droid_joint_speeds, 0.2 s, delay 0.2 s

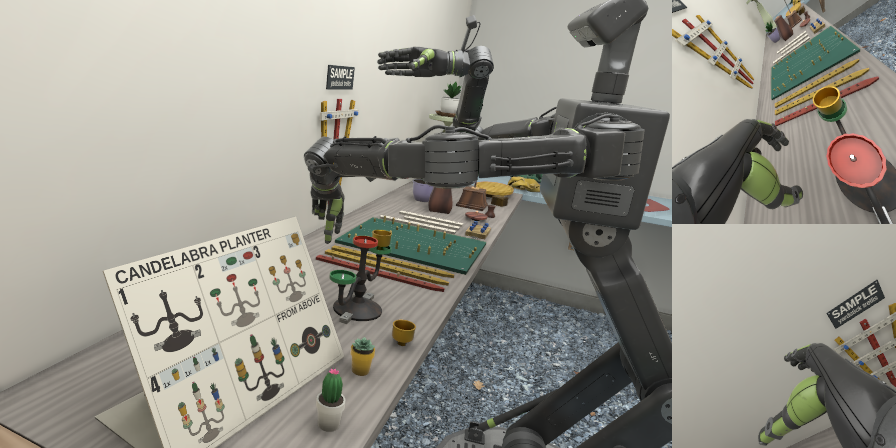R joints 68 35 -26 130 32 -89 115, 505 -122 569, 62 75 -23, 78 -61 13, 96, tips 15 -12 123, 21 106 124, 4 106 125, -13 107 122, -28 104 102. L joints 84 32 -94 63 122 -61 -64, 573 134 168, -1 0 -100, -10 99 0, 62, tips 15 -8 124, 24 -85 125, 6 -85 126, -10 -40 66, -21 -39 59. Torso joints 446. Base. Camera 296 1258 545, 22 -93 -29, -96 -26 9

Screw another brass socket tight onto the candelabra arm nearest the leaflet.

[0.00, 0.00, 0.00, 0.00, 0.00, 0.00, 0.00, 0.00, 0.000, 0.000, 0.000, 0.000, 0.000, 0.000, 0.000, 0.000, 0.000, 0.000, 0.000, 0.000, 0.000, 0.000, 0.000, 0.17, 0.22, -0.49, 0.45, -0.73, 0.87, 1.72, 0.35, 0.000, 0.000, 0.000, 0.000, 0.000, 0.000, 0.000, 0.000, 0.000, 0.000, 0.000, 0.000, 0.000, 0.000, 0.000, 0.001, 0.000, 0.000, 0.00]
